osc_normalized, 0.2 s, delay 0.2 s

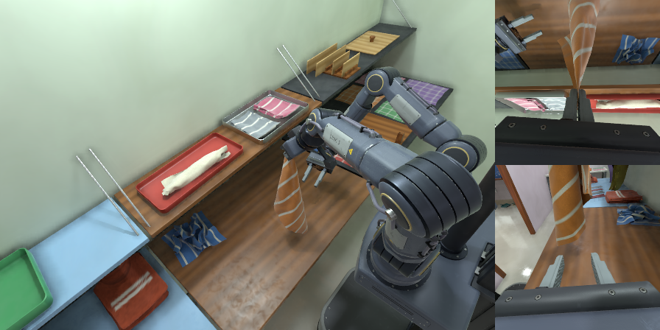R 465 -29 153, -12 92 -37, 99 13 0, 44. L 444 146 443, 58 -12 -81, 19 98 -1, 2. Base. Camera 50 659 1013, 55 -48 -69, -72 -69 -10

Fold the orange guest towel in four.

[-0.004, 0.019, -0.004, 0.013, 0.004, 0.014, 0.19, -0.008, 0.001, -0.001, 0.004, 0.000, -0.190, 1.00, 0.000, 0.000, 0.000]
